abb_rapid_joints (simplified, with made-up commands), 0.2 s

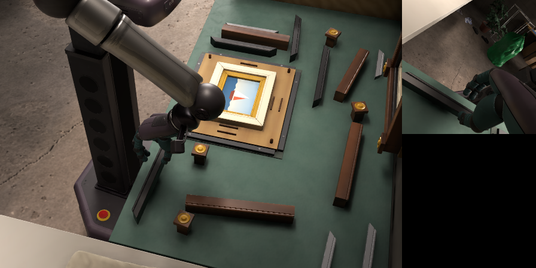R joints 86 79 53 100 97 -90 2, 240 -333 70, -2 0 -100, -100 -9 2, 30, tips 15 24 125, 23 69 125, 6 70 126, -10 40 66, -21 39 59. Torso joints 851. Base. Camera 630 -1014 1043, -25 61 -75, 93 38 0
MoveAbsJ [86.2,79.5,52.8,99.6,97.5,-90.3,2.1], v10, fine, tool0;
g_MoveTo 30.3;
Set_thumb [15.1,24.2,124.5];
Set_index [23.3,69.3,125.3];
Set_middle [6.5,69.6,125.6];
Set_ring [-9.6,40.2,66.2];
Set_little [-21.4,39.2,59.4];
Set_torso [851.2];
Set_base [0.0,0.0,0.0];

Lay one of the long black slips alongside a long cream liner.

MoveAbsJ [86.2,81.1,51.1,94.8,95.9,-89.1,-1.7], v150, fine, tool0;
g_MoveTo 30.6;
Set_thumb [14.6,24.6,124.6];
Set_index [23.3,69.5,125.3];
Set_middle [6.4,69.8,125.6];
Set_ring [-9.6,40.2,66.3];
Set_little [-20.7,39.4,59.7];
Set_base [-0.1,-0.1,0.0];
